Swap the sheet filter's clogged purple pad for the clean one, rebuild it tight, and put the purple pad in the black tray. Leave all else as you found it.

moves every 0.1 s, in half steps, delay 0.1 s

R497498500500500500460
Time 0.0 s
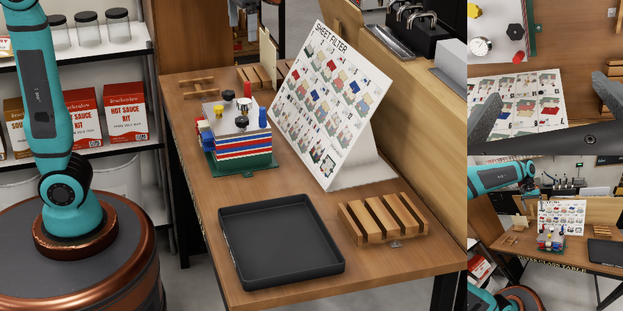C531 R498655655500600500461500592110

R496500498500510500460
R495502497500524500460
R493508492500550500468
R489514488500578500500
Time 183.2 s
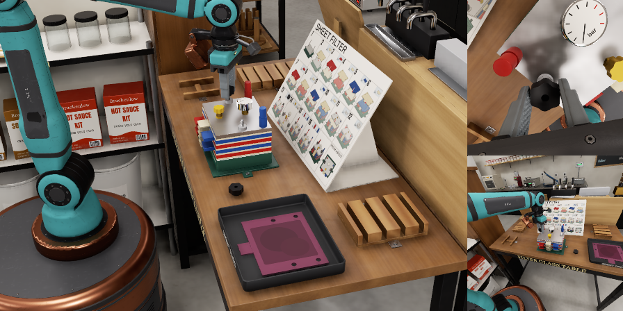C531 R487690638500600500466500406033

hold
hold
R498498501
hold
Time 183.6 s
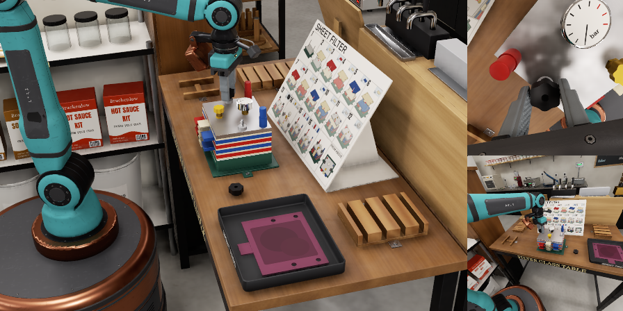C531 R487692638500600500466500406033

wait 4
R498498501500544500500
R498498501500590500500
R498498501500626500500
R498498501500638500500
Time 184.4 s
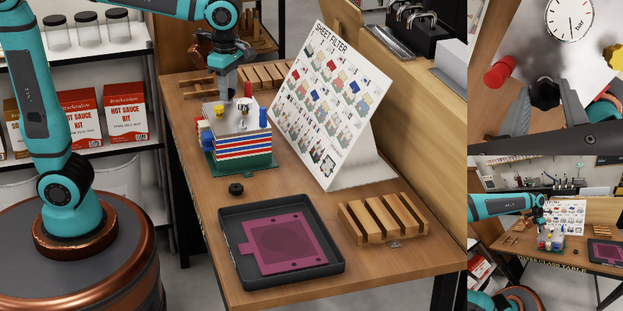C531 R487692638500600500441500420033

R498498501502642499500
R498498501502644499500
R498498501500644500500
R498498501500644500500
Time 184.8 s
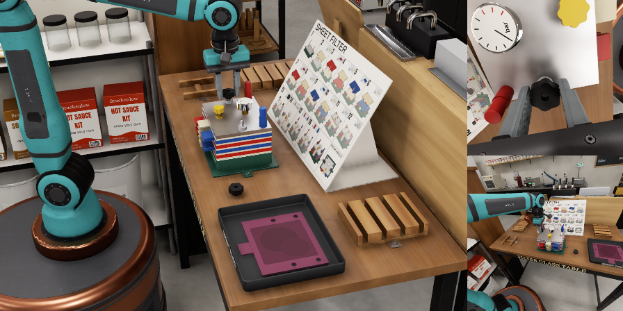C531 R487692638500600500401500487033

R498498501502644499500
R498498501502644499500
R498498501500644500500
R498498501500644500500
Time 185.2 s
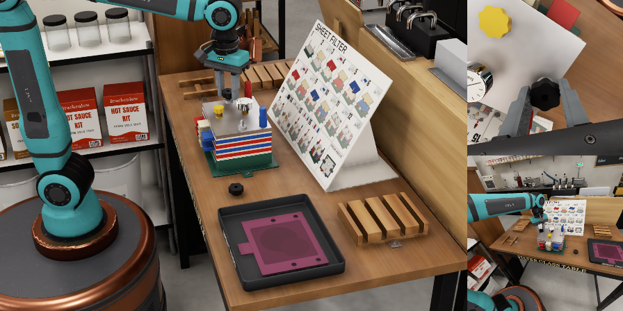C531 R487692638500600500422500563033

R498498501500644500500
R498498501502644499500
R498498501502644499500
R498498501500644500500
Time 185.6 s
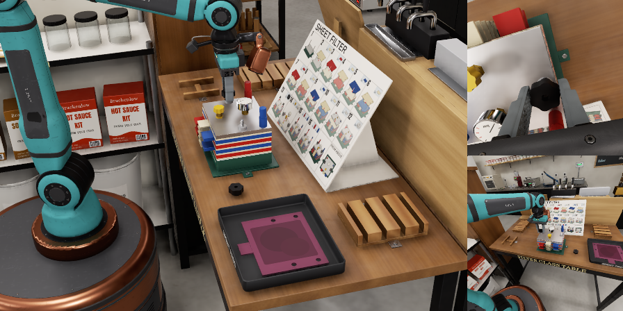C531 R487692638500600500493500600033

R498498501500644500500
R498498501500642500500
R498498501500642500500
R498498501500642500500
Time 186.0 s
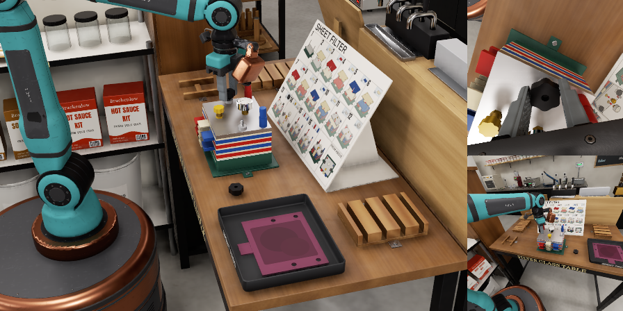C531 R487692638500600500568500573033

R498498501500644500500
R498498501500644500500
R498498501500644500500
R498498501500642500500
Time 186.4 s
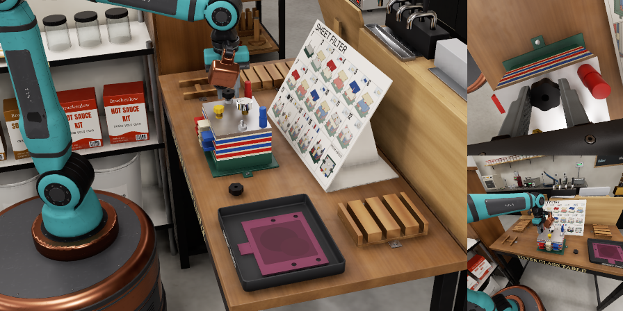C531 R487692638500600500600500500033

R498498501500642500500
R498498501500642500500
R498498501502644499500
R498498501502644499500
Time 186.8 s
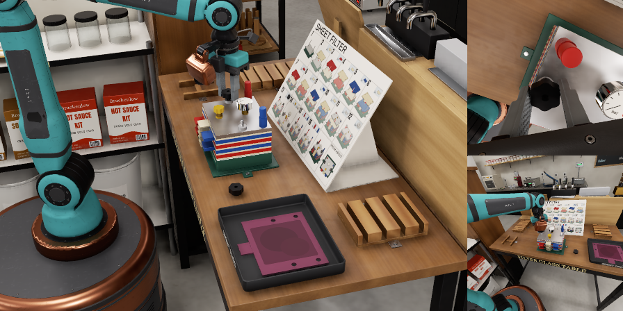C531 R487692638500600500569500427033

R498498501500622500511
R498498501500580500500
hold
R497498500
